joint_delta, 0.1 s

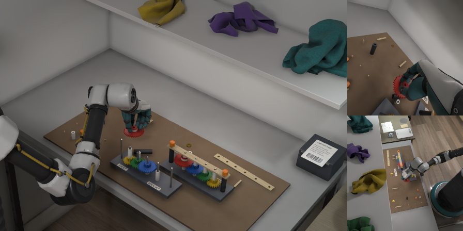R joints 20 32 101 27 -80 12, 530 -404 101, 0 -1 -100, 99 -11 1, 12, tips 15 33 124, 22 56 126, 4 63 125, -12 54 122, -27 56 109. Torso joints 308. Base. Camera -898 -849 1263, 78 17 -60, 25 -97 5

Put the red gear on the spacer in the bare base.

R469524595508445562489t501513497i499493498m501493498r500498500l500498500 B500500500
